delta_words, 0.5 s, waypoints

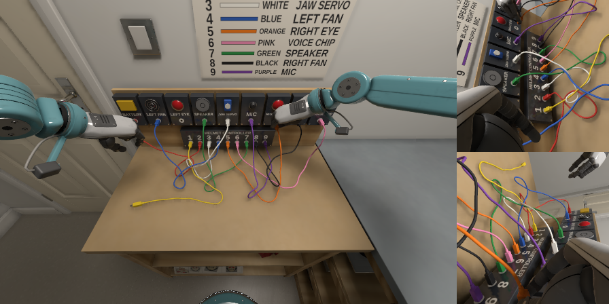R 171 328 445, -3 82 57, -100 0 -5, 0, tips 15 41 124, 15 61 127, 6 36 72. L -267 299 313, -24 91 34, -81 0 -58, 11, tips 14 -28 124, 16 -65 125, 7 -44 74. Base. Head 0 46. Camera 494, 0 72 70, 100 0 0

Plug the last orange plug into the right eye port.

R up 1 away 16 tipaway 0 open 1t504527487i505472489m500500500 L right 0 close 1t500500500i500501500m500500499 E501500
